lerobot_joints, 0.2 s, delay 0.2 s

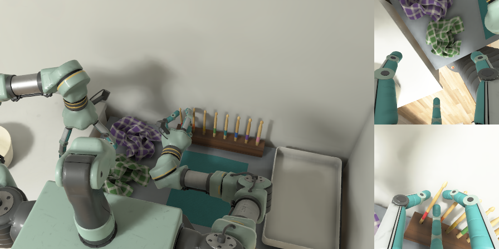R joints 56 13 -97 89 -5 -98 -137, 642 -4 109, 100 1 0, 1 -100 0, 29, tips 0 -22 147, 19 11 146, -19 11 147. L joints 90 50 -78 125 -126 124 -57, 397 219 215, 0 0 -100, 0 -100 0, 142, tips 0 82 147, 71 -41 147, -71 -41 147. Torso joints 370. Camera -302 -239 1205, 63 15 -76, 24 -97 0
{"right_j1.pos": 56.4, "right_j2.pos": 12.7, "right_j3.pos": -96.5, "right_j4.pos": 88.9, "right_j5.pos": -5.4, "right_j6.pos": -98.3, "right_j7.pos": -136.7, "right_grip.pos": 20, "right_thumb_x.pos": 0.0, "right_thumb_y.pos": -22.5, "right_thumb_z.pos": 146.6, "right_index_x.pos": 19.4, "right_index_y.pos": 11.2, "right_index_z.pos": 146.2, "right_middle_x.pos": -19.4, "right_middle_y.pos": 11.3, "right_middle_z.pos": 146.6, "left_j1.pos": 90.4, "left_j2.pos": 49.7, "left_j3.pos": -77.8, "left_j4.pos": 125.4, "left_j5.pos": -126.0, "left_j6.pos": 124.3, "left_j7.pos": -57.0, "left_grip.pos": 100, "left_thumb_x.pos": 0.0, "left_thumb_y.pos": 82.0, "left_thumb_z.pos": 146.6, "left_index_x.pos": 71.1, "left_index_y.pos": -41.0, "left_index_z.pos": 146.5, "left_middle_x.pos": -71.1, "left_middle_y.pos": -41.0, "left_middle_z.pos": 146.5, "t1.pos": 369.7}

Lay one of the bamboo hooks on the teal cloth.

{"right_j1.pos": 55.5, "right_j2.pos": 12.6, "right_j3.pos": -96.8, "right_j4.pos": 89.3, "right_j5.pos": -7.1, "right_j6.pos": -99.8, "right_j7.pos": -136.0, "right_grip.pos": 20, "right_thumb_x.pos": 0.0, "right_thumb_y.pos": -22.6, "right_thumb_z.pos": 146.6, "right_index_x.pos": 19.7, "right_index_y.pos": 11.2, "right_index_z.pos": 146.2, "right_middle_x.pos": -19.6, "right_middle_y.pos": 11.5, "right_middle_z.pos": 146.6, "left_j1.pos": 90.4, "left_j2.pos": 49.7, "left_j3.pos": -77.8, "left_j4.pos": 125.4, "left_j5.pos": -126.0, "left_j6.pos": 124.3, "left_j7.pos": -57.0, "left_grip.pos": 100, "left_thumb_x.pos": 0.0, "left_thumb_y.pos": 82.0, "left_thumb_z.pos": 146.6, "left_index_x.pos": 71.1, "left_index_y.pos": -41.0, "left_index_z.pos": 146.5, "left_middle_x.pos": -71.1, "left_middle_y.pos": -41.0, "left_middle_z.pos": 146.5, "t1.pos": 369.7}
